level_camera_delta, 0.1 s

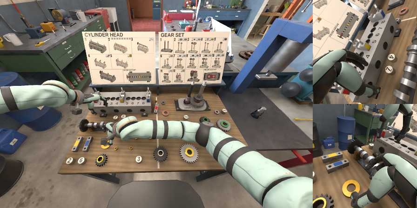R -238 482 212, -47 84 -28, -52 0 85, 40, tips 13 3 98, 13 75 99, 5 36 62. L -286 418 338, 1 100 0, -48 0 -88, 51, tips 13 -8 104, 20 -71 105, 5 -71 105. Base. Head -1 41. Camera 548, 0 75 66, 100 0 0

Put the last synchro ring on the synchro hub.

R501519501500500500501t500500500i500501500m500500500 L500500500500500500501t500500500i500500500m500500500 B500500500
